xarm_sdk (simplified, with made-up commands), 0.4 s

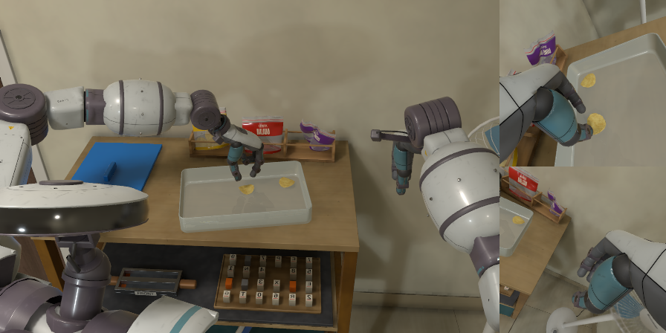R 740 -423 228, 0 0 -100, 98 20 0, 31, tips 22 32 153, 30 84 155, 6 83 154. L 856 18 61, -5 4 -100, -73 68 6, 13, tips 21 -34 154, 23 -81 154, 8 -54 93. Camera -256 -485 947, 75 33 -58, 38 -93 -4
right.set_servo_cartesian([740.1, -423.5, 227.5, -179.9, -0.3, 101.7])
right.set_gripper_position(219)
right.move_thumb(21.7, 32.5, 153.5)
right.move_index(30.1, 83.6, 154.7)
right.move_middle(5.7, 83.4, 154.3)
left.set_servo_cartesian([856.5, 18.3, 61.2, 176.4, -0.2, -132.9])
left.set_gripper_position(93)
left.move_thumb(21.0, -34.3, 153.6)
left.move_index(23.1, -80.9, 154.4)
left.move_middle(8.1, -54.5, 92.7)

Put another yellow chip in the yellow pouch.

right.set_servo_cartesian([740.1, -423.4, 227.6, -179.9, -0.3, 101.7])
right.set_gripper_position(220)
right.move_thumb(21.6, 32.7, 153.4)
right.move_index(30.1, 83.7, 154.7)
right.move_middle(5.7, 83.4, 154.2)
left.set_servo_cartesian([857.0, 10.3, 31.2, 176.4, -0.2, -132.9])
left.set_gripper_position(89)
left.move_thumb(21.2, -34.4, 153.6)
left.move_index(22.9, -80.8, 154.4)
left.move_middle(8.0, -54.7, 92.8)
